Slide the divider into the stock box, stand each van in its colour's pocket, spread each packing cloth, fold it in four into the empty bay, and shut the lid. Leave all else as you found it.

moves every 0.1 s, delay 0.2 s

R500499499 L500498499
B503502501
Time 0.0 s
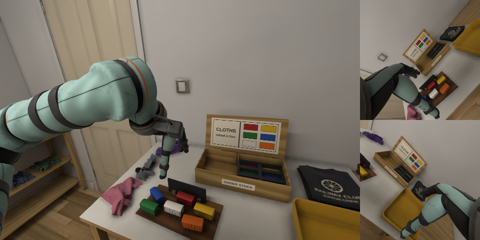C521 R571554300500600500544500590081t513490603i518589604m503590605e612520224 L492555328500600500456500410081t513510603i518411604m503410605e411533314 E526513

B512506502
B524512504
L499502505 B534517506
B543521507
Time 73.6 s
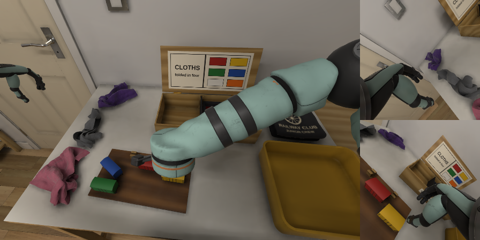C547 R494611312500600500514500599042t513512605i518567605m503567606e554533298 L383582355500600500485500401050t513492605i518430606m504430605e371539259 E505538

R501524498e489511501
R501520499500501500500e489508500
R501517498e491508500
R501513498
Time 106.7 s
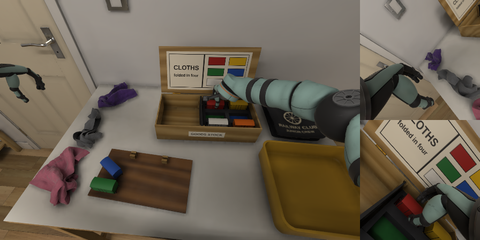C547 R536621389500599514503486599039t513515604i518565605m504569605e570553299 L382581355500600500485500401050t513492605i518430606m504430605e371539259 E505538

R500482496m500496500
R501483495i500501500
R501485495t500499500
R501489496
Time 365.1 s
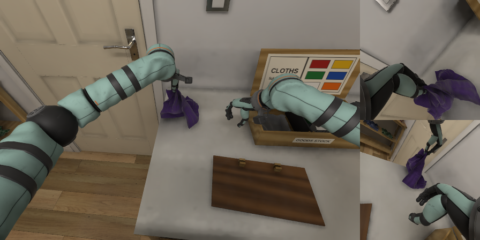C547 R545609349497600499443499582030t512518604i517561605m504561605e610569276 L492597380502600509485510402000t511467605i518461604m503460606e430568307 E505538

R501494492497508510500 L497475486501502500500
R500495492497508510500 L497475486501501499500
R500494492497508510500 L497475485501501499500
R501495491497508510500 L498476484501501500500
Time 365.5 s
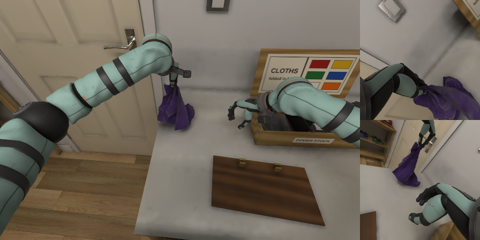C547 R545607346480598496454494589030t513518604i517561605m504561605e614570271 L491586374502599511482512402000t511467605i518461604m503460606e425564307 E505538

R501494491497508510500 L498476483502501500500
R501495491497508510500 L497477482502502500500e491487499
R501495491497508510500 L497478481e492487499
R500494492497508510500 L497479480501501500500
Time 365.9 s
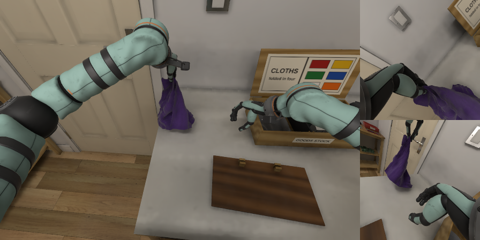C547 R545605342465593495467493594030t513518604i517561605m504561605e618571266 L491576367503599514481515403000t511467605i518461604m503460606e420559306 E505538

R500495492497507511500 L498480479
R501495491497507511500 L498480479501501499500
R500495491497508510500 L498481478501501499500
R500495491497508510500 L498481477501501500500
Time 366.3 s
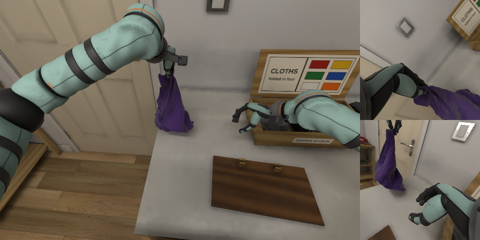C547 R545603339449586496479493598030t513518604i517561605m504561605e621572261 L490568359504599516479516404000t511467605i518461604m503460606e417554306 E505538

R501495491497508510500 L498482477501501500500
R500495491497507509500 L498483479501501500500
R500495492497507509500 L498484480501501500500
R500496493498506508500 L498486483501500500500
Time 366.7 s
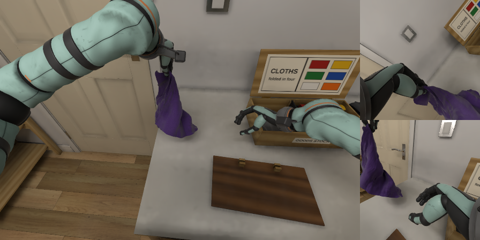C547 R545602336438578498491495599030t513518604i517561605m504561605e623573257 L489561351504598518478518404000t511467605i518461604m503460606e414550305 E505538

R499496494498505507500 L498487485501500500500
R499497495498504505500 L498490488
R499497496499503504500 L499492490
R500498497499502503500 L499494493
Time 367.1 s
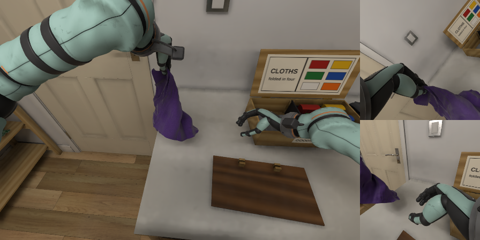C547 R545600333428569502502499600030t513518604i517561605m504561605e625574252 L489555343504598520477521405000t511467605i518461604m503460606e412544304 E505538

L499496496
R499498498500501500500
R499498499 L499498498
L499498498501501499500
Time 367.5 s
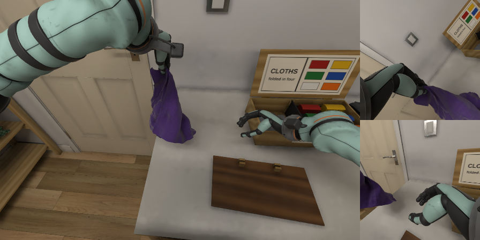C547 R545600332426567503504500600030t513518604i517561605m504561605e625574251 L489553341504598520477520405000t511467605i518461604m503460606e412542304 E505538

hold
L499499499500500500500
hold
hold
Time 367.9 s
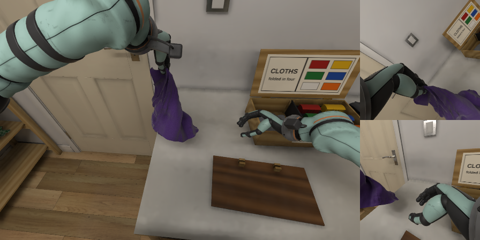C547 R545600332426567504505500600030t513518604i517561605m504561605e625574251 L489553340505598520476521405000t511467605i518461604m503460606e411542304 E505538

hold
hold
hold
hold
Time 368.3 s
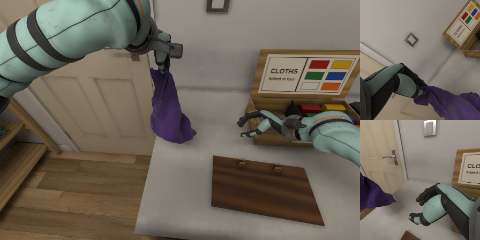C547 R545600332426567504505500600030t513518604i517561605m504561605e625574251 L489553340505598520477521405000t511467605i518461604m503460606e411542304 E505538

hold
hold
hold
hold
